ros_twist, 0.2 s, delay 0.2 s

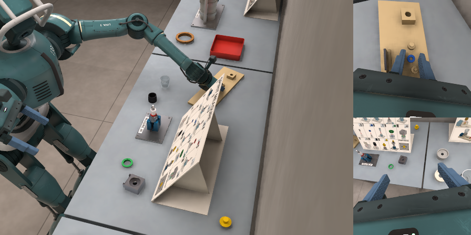R 285 -323 343, 72 17 -67, 29 -95 8, 110. L 681 388 28, 43 55 -72, 79 -61 0, 30. Base. Camera 818 -903 1092, -18 69 -70, 97 25 1

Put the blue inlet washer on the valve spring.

right_twist: {linear: {x: 0.000, y: 0.000, z: 0.000}, angular: {x: 0.00, y: 0.00, z: 0.00}}
right_gripper: {position: 0.110}
left_twist: {linear: {x: 0.000, y: 0.000, z: 0.000}, angular: {x: 0.00, y: 0.00, z: 0.00}}
left_gripper: {position: 0.014}
cmd_vel: {linear: {x: 0.000, y: 0.000}, angular: {z: 0.00}}
